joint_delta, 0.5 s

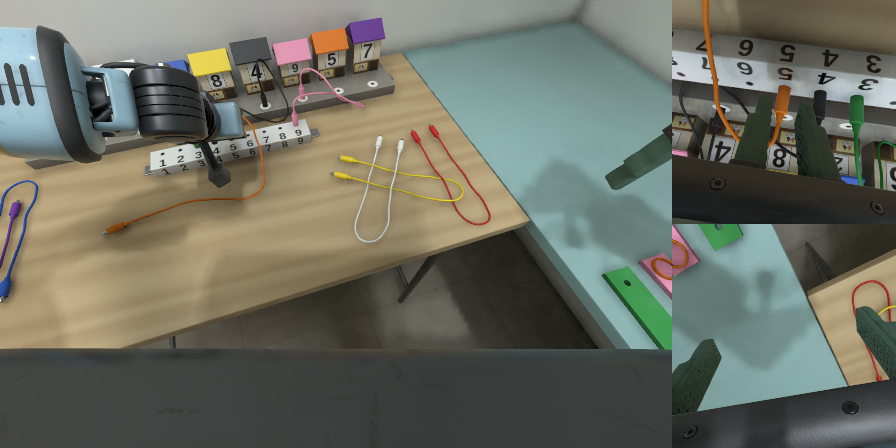R joints 115 78 -62 120 96 -104 38, 428 -391 185, 8 1 -100, -7 100 1, 110. L joints 134 40 -116 109 49 -65 92, 625 212 65, 63 9 -77, -14 99 0, 20. Torso joints 301. Base. Head 0 60. Camera 213 0 444, 50 0 -87, 0 -100 0

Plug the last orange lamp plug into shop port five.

R505499500499502497501500 L612562534578697460363500 T498 B500500500 E499500
